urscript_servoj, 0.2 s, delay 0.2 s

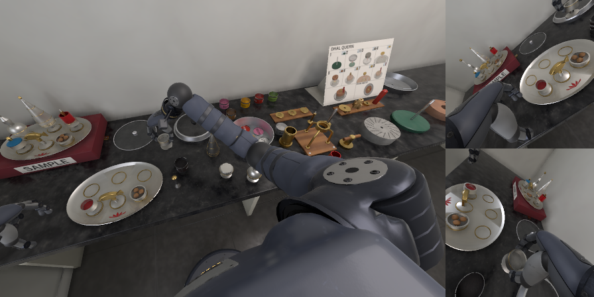R joints 42 17 -28 92 44 -84 -11, 597 -91 123, 0 0 -100, 71 71 0, 41, tips 15 17 124, 24 73 126, 6 73 125, -10 43 56, -22 42 51. L joints 13 61 -14 117 58 -67 11, 490 320 114, 0 0 -100, -94 35 0, 71, tips 15 -4 124, 24 -90 126, 7 -90 126, -10 -40 66, -21 -39 60. Torso joints 801. Base. Head -34 52. Camera 113 -42 605, 51 -35 -79, -56 -83 0
servoj([0.7304, 0.3004, -0.4973, 1.6040, 0.7635, -1.4668, -0.1864]) # right
rq_move(145) # right
set_thumb([0.015, 0.017, 0.124]) # right
set_index([0.024, 0.073, 0.126]) # right
set_middle([0.006, 0.073, 0.125]) # right
set_ring([-0.010, 0.043, 0.056]) # right
set_little([-0.022, 0.042, 0.051]) # right
servoj([0.2335, 1.0653, -0.2446, 2.0394, 1.0128, -1.1642, 0.1961]) # left
rq_move(66) # left
set_thumb([0.015, -0.004, 0.124]) # left
set_index([0.024, -0.090, 0.126]) # left
set_middle([0.007, -0.090, 0.126]) # left
set_ring([-0.010, -0.040, 0.066]) # left
set_little([-0.021, -0.039, 0.060]) # left
set_torso([0.801])
set_base([0.000, 0.000, 0.0000])
set_head([-0.5948, 0.9065])

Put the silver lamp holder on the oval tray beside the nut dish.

servoj([0.7733, 0.2072, -0.7195, 1.5961, 0.6949, -1.3815, -0.0030]) # right
rq_move(185) # right
set_thumb([0.016, 0.030, 0.122]) # right
set_index([0.024, 0.067, 0.125]) # right
set_middle([0.006, 0.066, 0.123]) # right
set_ring([-0.010, 0.042, 0.056]) # right
set_little([-0.021, 0.041, 0.051]) # right
servoj([0.2357, 1.0653, -0.2447, 2.0409, 1.0133, -1.1667, 0.1976]) # left
set_thumb([0.015, -0.003, 0.124]) # left
set_middle([0.007, -0.089, 0.126]) # left
set_little([-0.021, -0.039, 0.059]) # left
set_base([0.000, 0.000, -0.0003])
